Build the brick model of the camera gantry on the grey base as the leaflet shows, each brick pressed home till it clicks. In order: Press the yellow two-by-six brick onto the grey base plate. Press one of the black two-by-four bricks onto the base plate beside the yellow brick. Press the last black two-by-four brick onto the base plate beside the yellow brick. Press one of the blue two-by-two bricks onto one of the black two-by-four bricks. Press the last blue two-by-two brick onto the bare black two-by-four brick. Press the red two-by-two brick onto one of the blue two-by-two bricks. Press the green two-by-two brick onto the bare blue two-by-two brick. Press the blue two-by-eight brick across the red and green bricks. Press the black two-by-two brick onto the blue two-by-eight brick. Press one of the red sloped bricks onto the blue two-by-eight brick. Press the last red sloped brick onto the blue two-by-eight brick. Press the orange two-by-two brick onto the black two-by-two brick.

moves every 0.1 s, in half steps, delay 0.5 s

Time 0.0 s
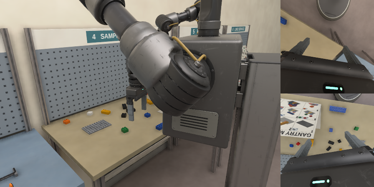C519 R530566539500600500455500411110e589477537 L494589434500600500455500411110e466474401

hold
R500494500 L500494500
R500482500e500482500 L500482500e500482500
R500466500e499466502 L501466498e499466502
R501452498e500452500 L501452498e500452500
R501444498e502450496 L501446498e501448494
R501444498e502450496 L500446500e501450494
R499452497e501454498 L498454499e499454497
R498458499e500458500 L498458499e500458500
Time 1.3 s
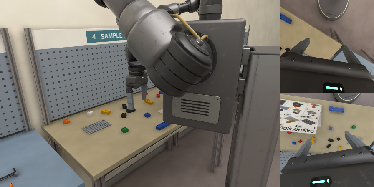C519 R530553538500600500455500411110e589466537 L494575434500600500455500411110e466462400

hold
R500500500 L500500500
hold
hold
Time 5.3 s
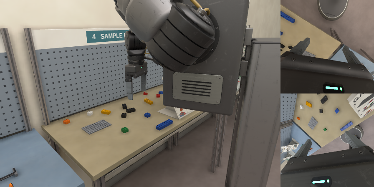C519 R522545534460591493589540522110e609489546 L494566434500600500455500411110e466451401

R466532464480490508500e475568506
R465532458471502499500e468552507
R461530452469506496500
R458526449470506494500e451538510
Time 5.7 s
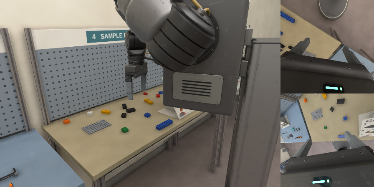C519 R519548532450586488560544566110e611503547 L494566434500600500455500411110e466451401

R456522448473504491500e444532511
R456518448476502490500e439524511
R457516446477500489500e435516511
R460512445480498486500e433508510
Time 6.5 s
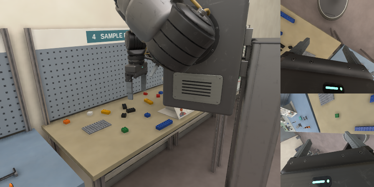C519 R503559513452577459558563551110e595524550 L494566434500600500455500411110e466451401

R474504461498498481500e434468504
R478504467502498481500e435460502
R481504475504498482500e436458500
R485502484507500481500e441452498
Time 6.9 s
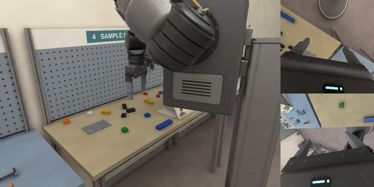C519 R495561502461577449564562545110e581525552 L494566434500600500455500411110e466451401

R488502492511502481500e447446494
R490500497513504482500e451438496
R494500504515504483500e456440494
R495498511516506485500e463440489
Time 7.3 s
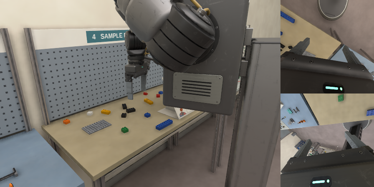C519 R490562495473582449571553546110e566518553 L494566434500600500455500411110e466451401

R497496516516508485500e467436486
R498494521518510486500e473436487
R499492529518510486500e475436483
R502492532519512489500e483442485
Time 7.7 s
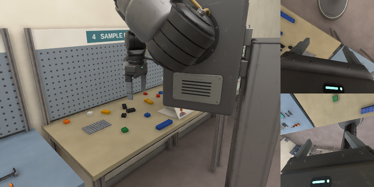C519 R488563494483588456578539548110e555507552 L494566434500600500455500411110e466451401

R502488532519512489500e484442483
R503486535518512491500e488444483
R502486537518512491500e489444481
R505486536517512493500e494452484
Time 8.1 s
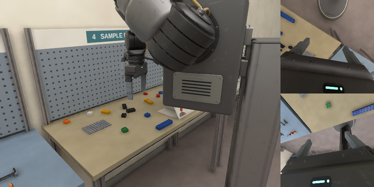C519 R487562497490594467584525547110e548495549 L494566434500600500455500411110e466451401

R506484534516512494500e497454483
R507484532513512495500e501460485
R505484531513510495500e498464486
R506486529511510496500e500468487
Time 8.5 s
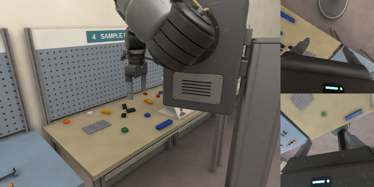C519 R488560505495598480590513542110e545483546 L494566434500600500455500411110e466451401

R504486524510508498500e500470487
R504488520510508498500e501476489
R505490518508506497500e500482491
R504492515505506498500e501486494
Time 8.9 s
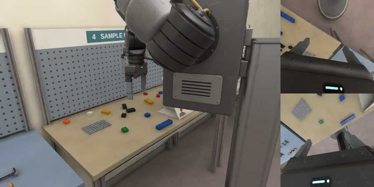C519 R489557512498600491594505535110e545473543 L494566434500600500455500411110e466451401

R502494510
hold
hold
hold
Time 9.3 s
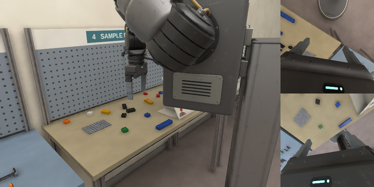C519 R490554517499600498595501530110e545467540 L494566434500600500455500411110e466451401

B500500499
B500500494
B500500486
B500500476
R505500503 B500500467
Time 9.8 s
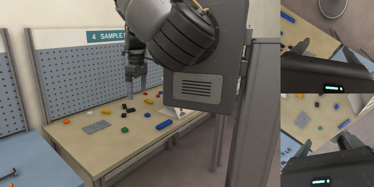C519 R490553519500600499596500528110e545465539 L494566434500600500455500411110e466451401

B500500458
B500500450
R502498501 B500500443
R502498501 L502498501 B500500437
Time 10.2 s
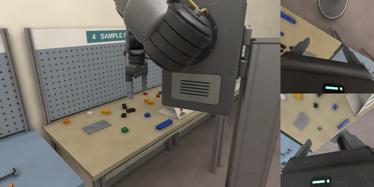C519 R493553520500600500597500525110e548466540 L495566436500600500453500412110e466451403

R502498501502502501500 B500500432
L502500500 B500500427
B500500422
B500500420
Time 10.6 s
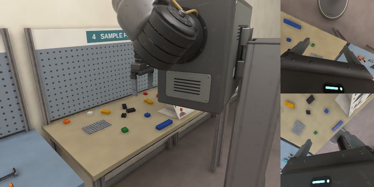C519 R511553528500600499599500512110e566466540 L501566445500600500442500419110e468451414

R502500498 B500500418
B500500417
B500500418
B500500419
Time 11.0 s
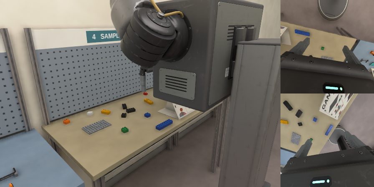C519 R540553536500600500600500490110e595465536 L513566456500600500426500433110e474451432

B500500421
B500500424
B500500428
B500500434
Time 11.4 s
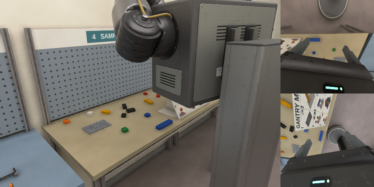C519 R576553537500600500594500467110e629465524 L530566466500600500412500453110e486451452

B500500440
R497500499 B500500447
R496500500 B500500454
B500500463
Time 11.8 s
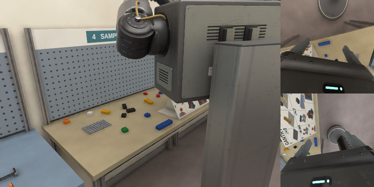C519 R609553529500600500584500446110e658465504 L548566471500600500403500474110e502451468

R497498502 B500500472
L496500501 B500500480
B500500489
R496500501500498500500 B503500497
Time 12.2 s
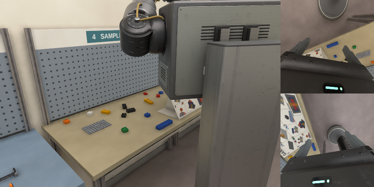C519 R632553519500600500573500432110e677466485 L562566472500600500400500492110e517451478

B512500500
B524500501
L499502508 B536500501
B547500501
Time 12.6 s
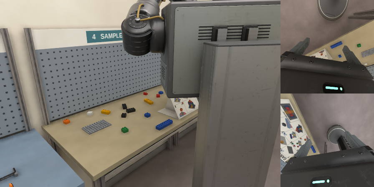C519 R641553513500600500568500426110e684465474 L568566472500600500400500499110e525451482

B555500501
B562500501
B564500501
B563500501
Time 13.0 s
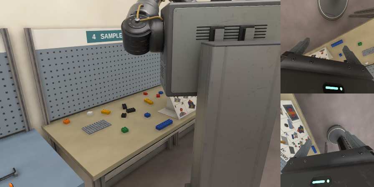C519 R641552519500600501568501427110e685465479 L568565477500600501400500499110e525451487

B560500501
B555500501
B547500500
B535500500
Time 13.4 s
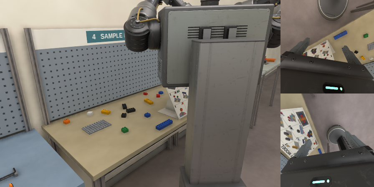C519 R641553545500600500568500427110e685466502 L568566503500600500400500499110e525451509

B523500500
hold
B502500503
B499500510
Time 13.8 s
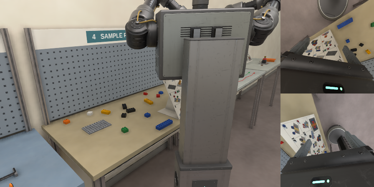C519 R640553570500600500569500427110e684465528 L567566528500600500400500499110e524451535

B500500519
B500500527
R495502511 L496502508 B500500534
B500500542
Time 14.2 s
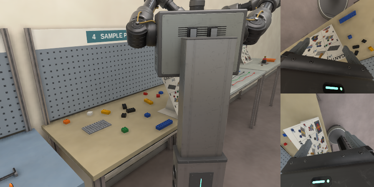C519 R640553579500600500569500427110e684466539 L567566537500600499400500499110e524451546

B500500548
B500500554
R497498495 B500500560
B500500567
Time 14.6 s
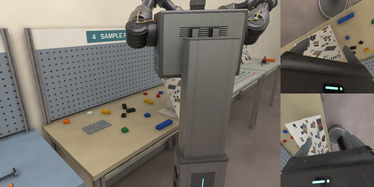C519 R633553582500600501573501432110e680465544 L562566536500600500400500493110e520451544

B500500571
B500500575
L497500499 B500500579
R497498497 B500500581
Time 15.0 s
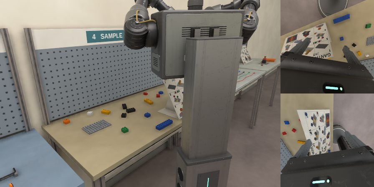C519 R613553592500600500582500443110e666465560 L550565535500600500402500478110e508451537

B500500583
B500500584
B500500585
B500500585
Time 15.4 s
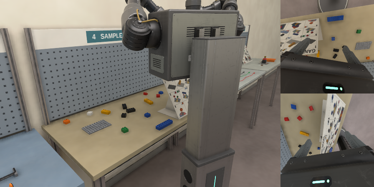C519 R582553601500600500593500462110e642465580 L534566532500600500409500458110e493451525

B500500585
B500500582
B500500579
B500500576
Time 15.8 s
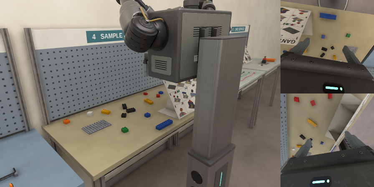C519 R546553601500600500599500486110e610465596 L516566522500600500423500437110e478451506

B500500571
B500500567
B500500561
B500500555
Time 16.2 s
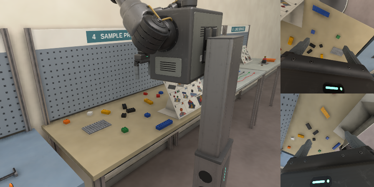C519 R511553593500600500599500511110e574465604 L501566509500600500441500419110e469451484

R502498501 B500500549
B500500542
R503500502 B500500535
B500500527
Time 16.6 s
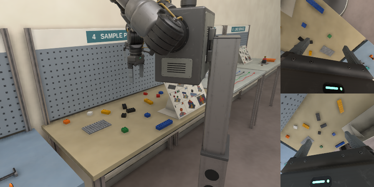C519 R484553580500600500595500531110e542465603 L492566496500600500459500409110e465451463

B500500519
B500500512
R503500502 L500500503
hold
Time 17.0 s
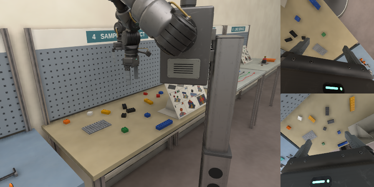C519 R468553568500600500590500545110e520465599 L487566486500600500472500404110e465451449

L502500501
hold
hold
hold
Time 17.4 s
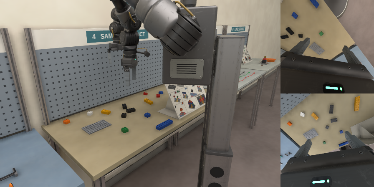C519 R462553563500600500587500549110e512465596 L486566482500600500477500403110e466451443

R503504503500500500460 L495498491500500500460
R509512508500500500460 L489494481500498500460
R523532519500500500460 L477490458500492500460
R536552532500500500460 L463488434500486500460
R550574546500500500463 L449486410500474500469
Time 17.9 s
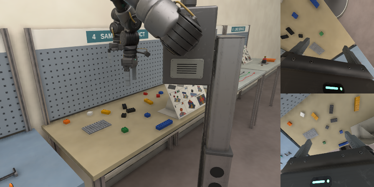C519 R463553563500600500587500549110e512466596 L486566482500600500477500403110e466451443

R560588553 L442482397500464500500e470480391
R564596557 L438480386500458500500e476478377
R566596558e559576548 L438480386500458500500e482482370
R567596560e564582544 L440480387500458500500e483498362
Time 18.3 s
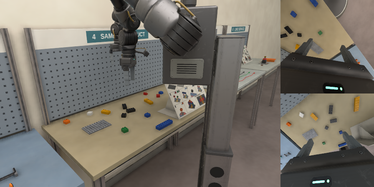C519 R465556565500600500587500549090e513468598 L484565478500600500479500402084e464450439

R567596560500498500500e569586538 L438480388498458499500e481518348
R567596560e573584531 L437480387497458500500e484536338
R566596558e575578525 L435482386499458502500e494550338
R564594557e573570518 L437482387499458502500e508550350
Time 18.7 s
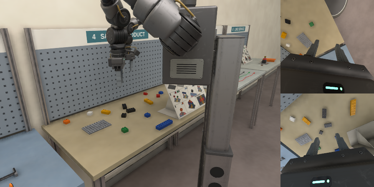C519 R476573576500600500587501549053e523480608 L472561458500600500502500400053e458446417

R567596560e566556510 L435480386497458500500e521548360
R567596560e559546507 L437480387497458500500e534538381
R566596558502500501500e550542502 L436480389499458502500e543528399
R555590552 L436480389499458502500e546522414
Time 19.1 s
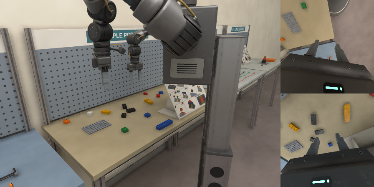C519 R490594588500600499587500550053e537497616 L459557434500600501532500405053e454449385

R544580541 L437482390497460500500e542520429
R527558524 L443490399497466500500e533520447
R512536510 L448500414499476502500e523520462
R502518504 L464510443499486502500
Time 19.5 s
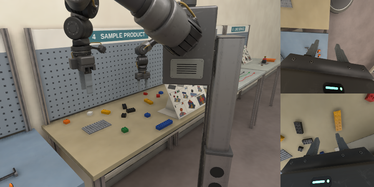C519 R503614600500600499587500550053e550509619 L446553411500600501559500419053e458459355

R500508500 L481516469
R500504500 L492512491
hold
hold
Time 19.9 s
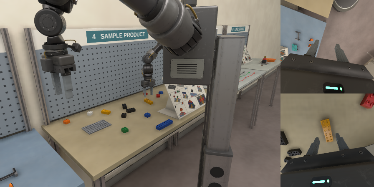C519 R513630609500600500587500550053e554515619 L434550389500600501579500438053e467464339

hold
hold
hold
hold
